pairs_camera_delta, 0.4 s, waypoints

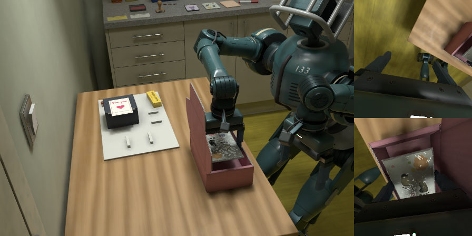R 136 91 1106, 4 84 54, -98 14 -14, 99. L 296 123 863, 5 84 54, -44 -46 77, 110. Base. Camera 760, -5 -84 -54

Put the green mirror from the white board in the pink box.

R: position x=+1 y=+38 z=+24 rotation rx=-0.1 ry=+0.0 rz=+0.1 grip=-7 | L: position x=+0 y=+0 z=+0 | base forward=+0 left=+0 turn_left=+0.0
